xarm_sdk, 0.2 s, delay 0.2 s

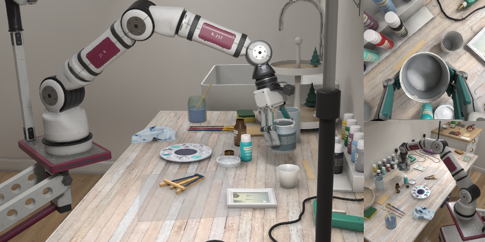R 753 -590 104, 7 -31 -95, -99 -9 -5, 72. Camera -219 -1530 532, 54 80 -27, 82 -57 -4
arm.set_servo_cartesian([753.0, -589.8, 104.5, -177.1, -18.5, -85.6])
arm.set_gripper_position(512)

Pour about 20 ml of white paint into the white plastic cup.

arm.set_servo_cartesian([739.4, -629.0, 113.1, -170.7, -12.8, -102.5])
arm.set_gripper_position(434)
